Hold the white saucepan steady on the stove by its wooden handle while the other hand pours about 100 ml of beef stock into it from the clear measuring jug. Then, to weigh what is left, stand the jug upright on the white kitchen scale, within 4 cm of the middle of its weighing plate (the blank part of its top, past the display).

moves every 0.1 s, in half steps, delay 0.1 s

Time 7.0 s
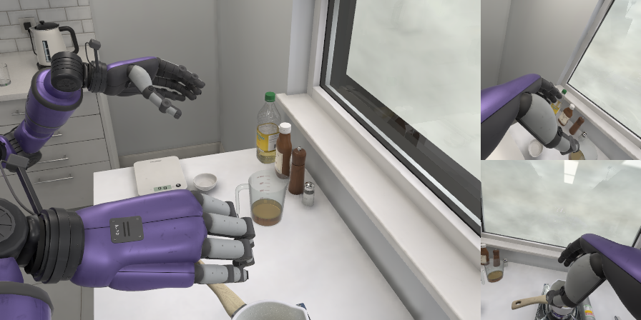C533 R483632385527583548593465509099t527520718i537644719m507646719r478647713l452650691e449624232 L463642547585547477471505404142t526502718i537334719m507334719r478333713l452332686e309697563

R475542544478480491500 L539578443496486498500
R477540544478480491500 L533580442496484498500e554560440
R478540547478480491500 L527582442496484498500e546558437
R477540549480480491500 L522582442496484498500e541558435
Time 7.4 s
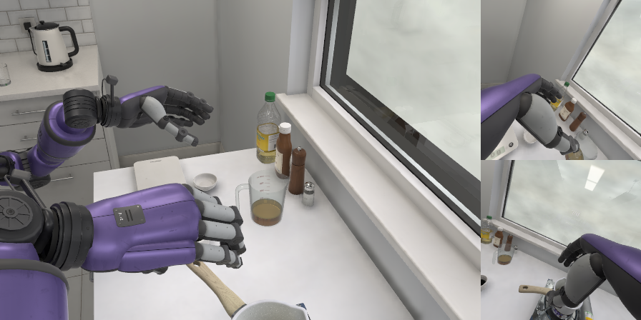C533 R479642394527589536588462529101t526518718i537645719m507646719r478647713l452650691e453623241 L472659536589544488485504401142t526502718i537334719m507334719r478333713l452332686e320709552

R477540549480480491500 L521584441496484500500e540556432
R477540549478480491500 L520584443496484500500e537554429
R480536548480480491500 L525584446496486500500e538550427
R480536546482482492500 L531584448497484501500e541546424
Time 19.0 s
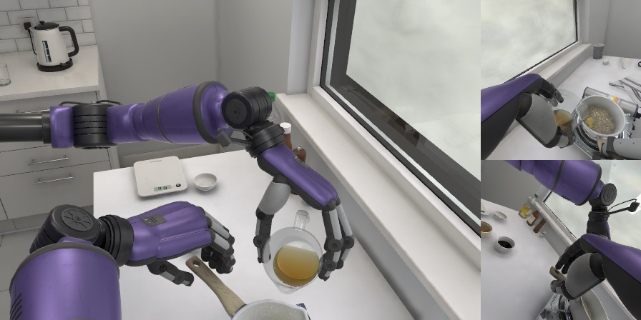C533 R479678416531594515570467563035t526551717i537613719m507612719r478613713l451615691e458622263 L531669411487592463406500533102t526482718i536354720m507353720r478357713l452356691e402638502

Rt500503500i500496500m500496500r500495500l500494500 L503500477517516492500
Rt500504500i500496500m500496500r500495500l500494500 L502498479515516491500
Ri500501500m500496500r500495500l500494500 L501496481515514491500
Rt500499500m500495500r500495500l501494500 L501496483512512492500
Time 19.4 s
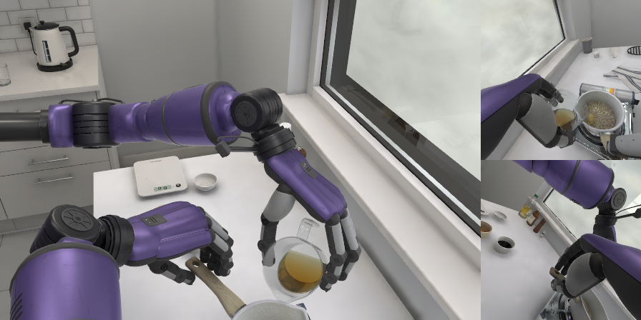C533 R479678415531594515570467563027t527555718i537609719m507607719r478606713l451607691e458622263 L532670407487596475411500546102t526482718i536354720m507353720r478357713l452356691e406632494

Rt500501500i500498500m499500500r500498500l501501500 L501496487509510493500
Rt500505498i500496499m500500499 L499498491507508494500
Rt501508498i500495499 L498498495506504496500
Rm500499499 L497494497503502497500t502468496m500511498r501505499
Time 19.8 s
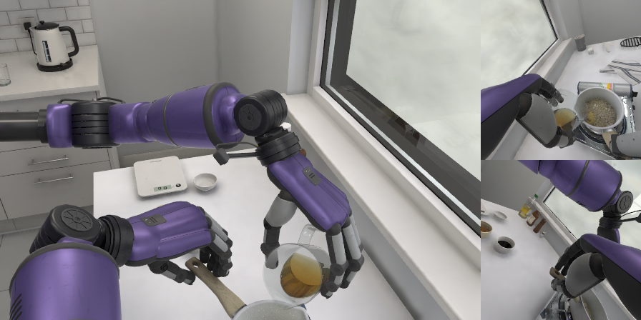C533 R479678415531594515570467563026t526555717i537609719m507607719r478603713l452607691e458622263 L533671405489598483415500553102t526482718i536354720m507353720r478357713l452356691e408630489

Rl500499500
L496494498
Rm500498500
hold
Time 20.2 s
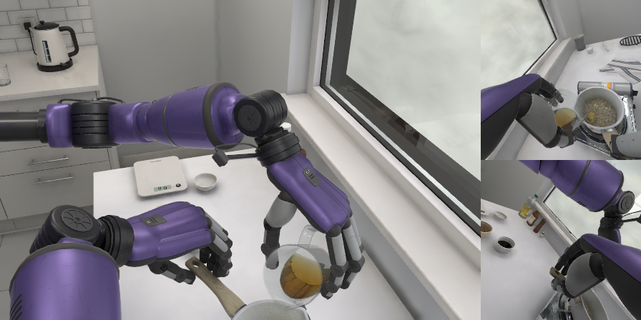C533 R479678416531594515570467563026t527556717i537609719m507607719r478603713l452606691e458622263 L533671405490598484415500553102t527482718i536354720m507353719r478358713l452356691e408629488

hold
hold
hold
hold
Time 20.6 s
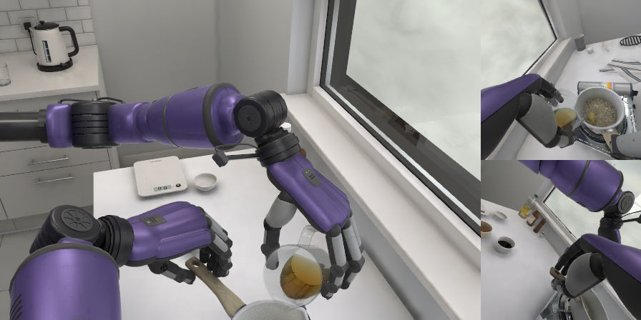C533 R479678416531594515570467563026t527556717i537609719m507607719r478603713l452606691e458622263 L533671405490598484415500553102t527482718i536354720m507353719r478358713l452356691e408629488

hold
hold
hold
hold
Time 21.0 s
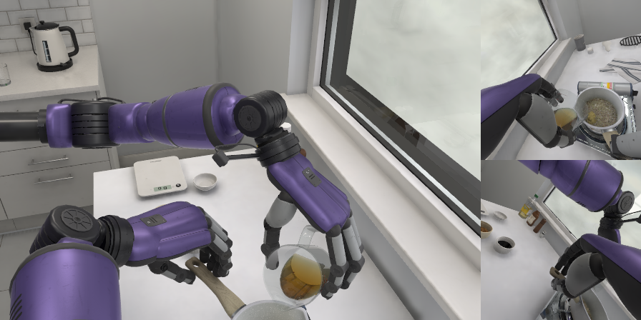C533 R479678416531594515570467563026t527556717i537609719m507607719r478603713l452606691e458622263 L533671405490598484415500553102t527482718i536354720m507353719r478358713l452356691e408629488

hold
hold
hold
Lt500468497
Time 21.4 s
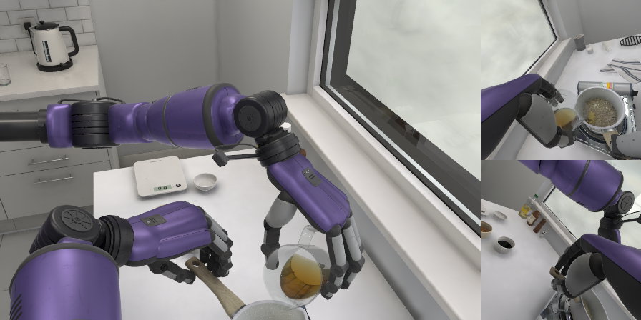C533 R479678416531594515570467563026t527556717i537609719m507607719r478603713l452606691e458622263 L533671405490598484415500553102t527482718i536354720m507353719r478358713l452356691e408629488

hold
hold
hold
hold
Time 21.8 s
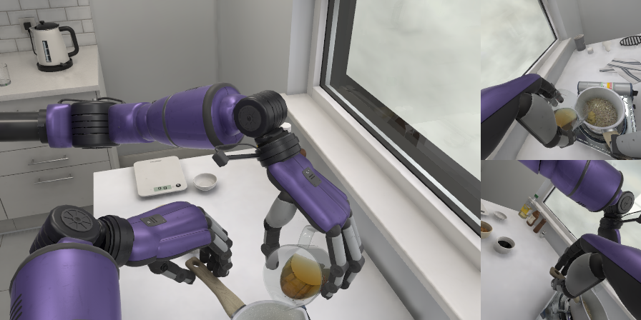C533 R479678416531594515570467563026t527556717i537609719m507607719r478603713l452606691e458622263 L533671405490598484415500553102t527482718i536354720m507353719r478358713l452356691e408629488

hold
hold
hold
hold
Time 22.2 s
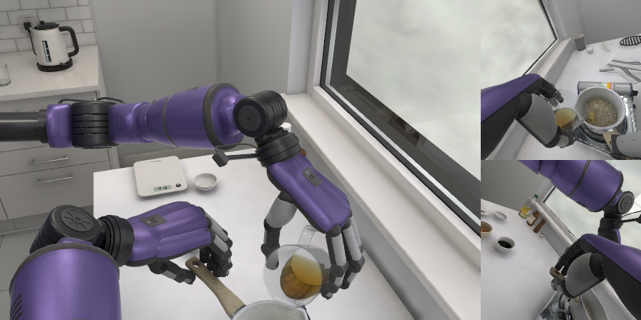C533 R479678416531594515570467563026t527556717i537609719m507607719r478603713l452606691e458622263 L533671405490598484415500553102t527482718i536354720m507353719r478358713l452356691e408629488

hold
hold
hold
Rt499505499
